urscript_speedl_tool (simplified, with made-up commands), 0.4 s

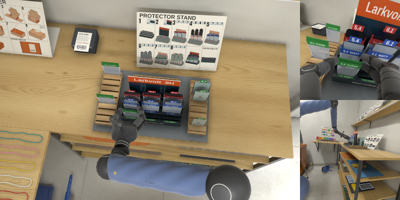R -93 1215 412, 11 43 90, 99 -15 -5, 65, tips 0 -45 177, 15 40 178, -15 45 178. Base. Camera 2200, 0 93 36, 100 0 0

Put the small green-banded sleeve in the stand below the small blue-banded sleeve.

speedl(in_tool([-0.004, 0.000, 0.000, 0.00, 0.00, 0.00]), a=5)
rq_move(134)
set_thumb([0.000, -0.016, 0.000])
set_index([0.000, 0.011, 0.000])
set_middle([0.000, 0.017, 0.000])
set_base([0.000, 0.000, 0.000])
